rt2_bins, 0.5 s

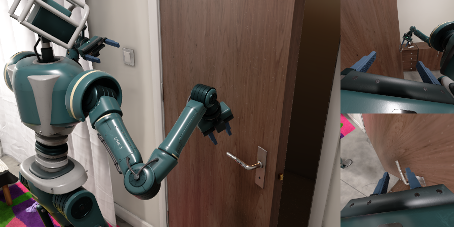R 317 -515 1114, 51 2 -86, 77 -46 44, 46. L 340 78 1305, 8 -99 -10, -94 -4 -34, 110. Camera -547 -1076 1666, 67 61 -41, 66 -75 -3

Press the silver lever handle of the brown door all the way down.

0 133 113 100 100 143 147 149 128 128 128 128 128 128 0
